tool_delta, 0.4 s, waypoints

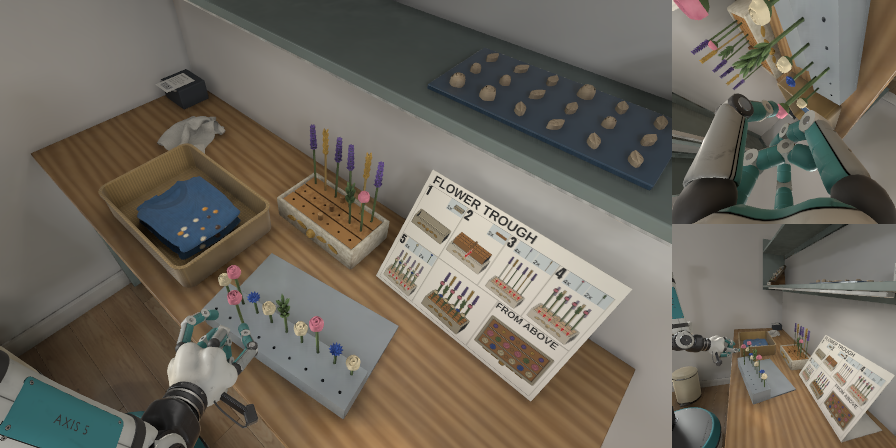R -176 653 318, 14 42 90, -99 1 15, 43, tips 0 -24 147, -11 3 116, 19 26 147, -19 26 147, 21 7 90. Base. Camera 847, 1 76 65, 100 -2 0

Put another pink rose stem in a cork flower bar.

R500508530495502499501t500499501i498501496m500500500r500500500l499500503 B500500500
